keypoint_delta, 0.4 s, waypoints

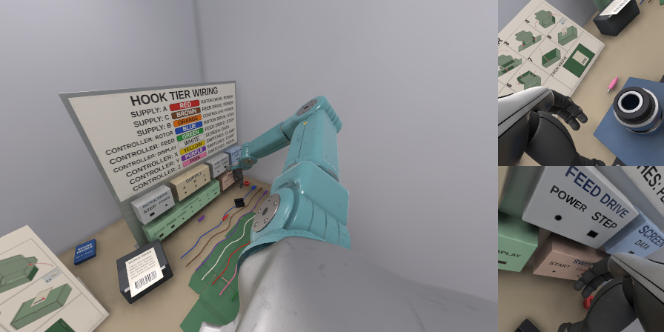R -49 470 661, 0 100 -1, -34 1 94, 49, tips 15 15 124, 24 79 125, 6 79 125. L -335 485 -164, -1 100 0, 62 0 -79, 56, tips 16 -11 125, 24 -82 125, 6 -82 125. Base. Head -77 30. Camera 569, 0 50 87, 100 0 0

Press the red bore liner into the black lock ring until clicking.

R545525576479501494521500512t500500500i500500500m500500501 L500500500502501496497501504t500500500i500499500m500500500 B500500500
